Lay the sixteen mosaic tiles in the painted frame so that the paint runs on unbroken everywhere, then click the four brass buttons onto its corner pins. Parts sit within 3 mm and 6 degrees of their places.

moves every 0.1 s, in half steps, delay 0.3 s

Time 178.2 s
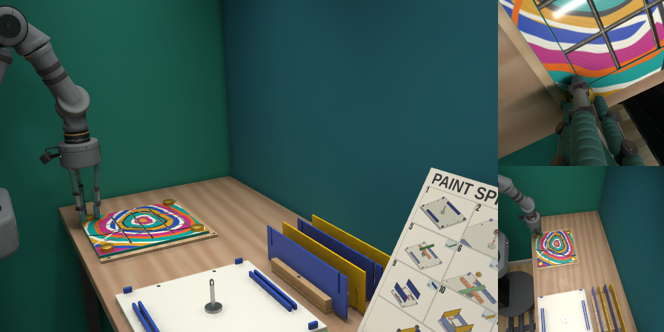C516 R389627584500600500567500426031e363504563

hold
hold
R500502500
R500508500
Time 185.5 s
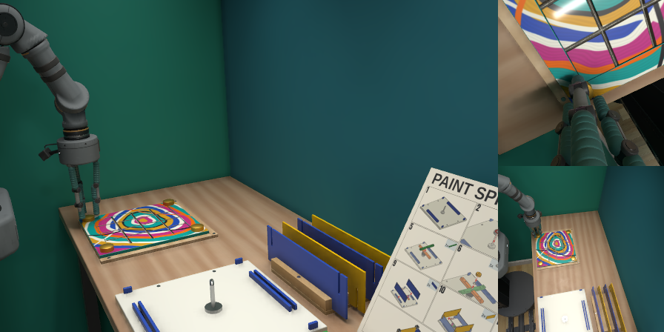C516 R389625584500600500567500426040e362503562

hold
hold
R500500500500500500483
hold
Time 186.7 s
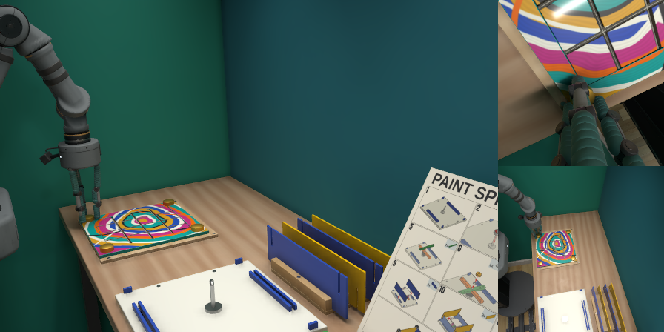C516 R389627584500600500567500426031e363504563

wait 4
R500500500
hold
hold
hold
R500500500500500500515
hold
hold
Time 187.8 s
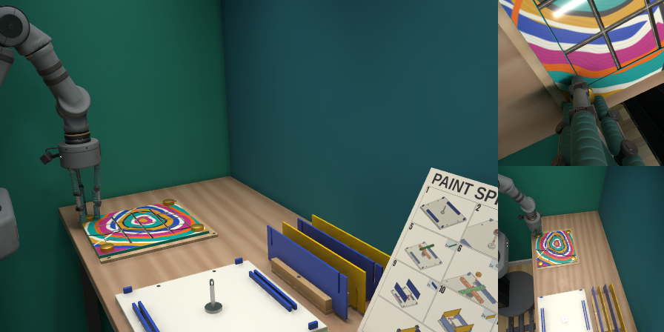C516 R389627584500600500567500426031e363504563

hold
hold
hold
R500496500
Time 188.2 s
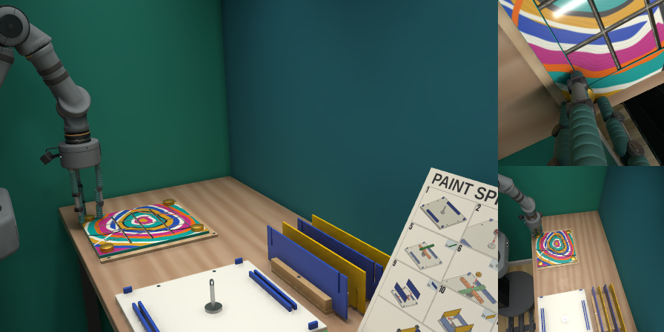C516 R389627584500600500567500426046e363504563

R501488498
R502476499
R502462501500498500500
R503448503500498500540
R505436504500500500540
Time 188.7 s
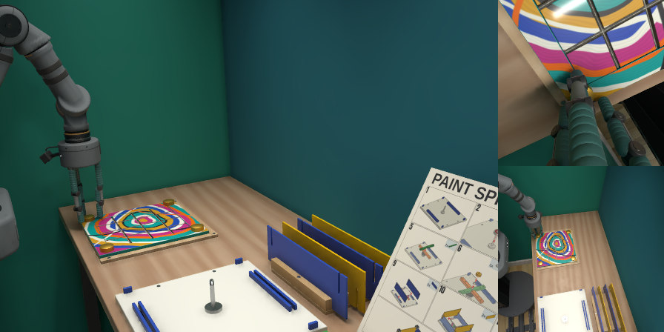C516 R389625584500600500567500426046e362503561

R511428505500500500540
R514424508499500502540
R516426509499500502540
R518434510500500500534
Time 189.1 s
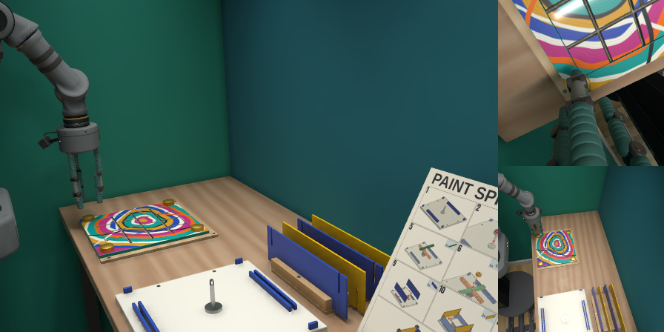C516 R390613584500600500567500426053e355499555

R516444509
R514456508
R512468508
hold
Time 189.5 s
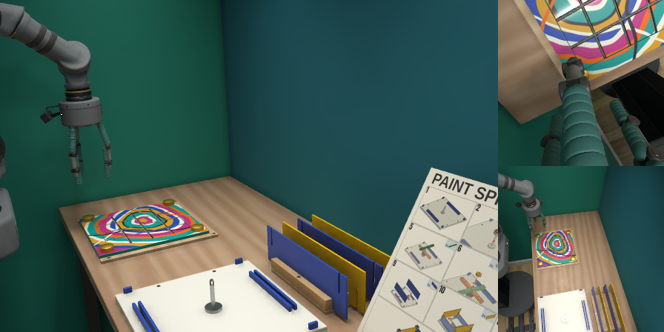C516 R394597586500600500567500426088e353498551

R502498501
hold
R500500500
hold
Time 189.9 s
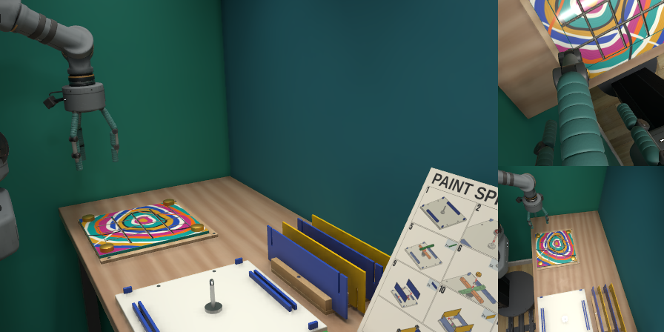C516 R396592587500600500567500426100e353498551

hold
hold
hold
hold
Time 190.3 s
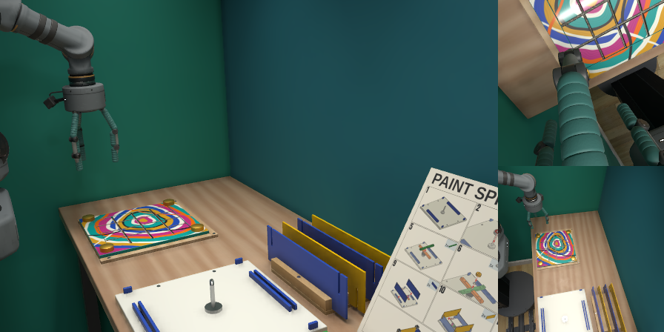C516 R396592587500600500567500426100e353498551

hold
hold
hold
hold
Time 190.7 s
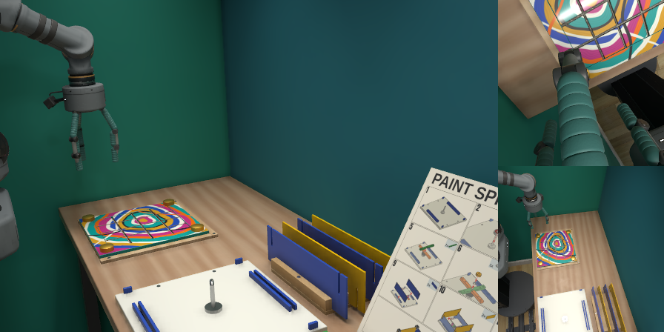C516 R396592587500600500567500426100e353498551

done
